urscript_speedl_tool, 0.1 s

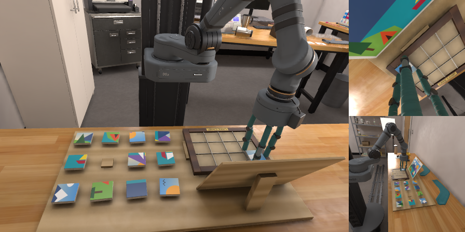R 286 438 472, 0 100 -1, -99 0 -14, 59. Base. Camera 483, 5 56 83, 100 -8 0

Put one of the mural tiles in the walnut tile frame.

speedl(in_tool([-0.001, 0.002, 0.008, 0.00, 0.00, 0.00]), a=5)
rq_move(160)
set_base([0.000, 0.000, 0.00])
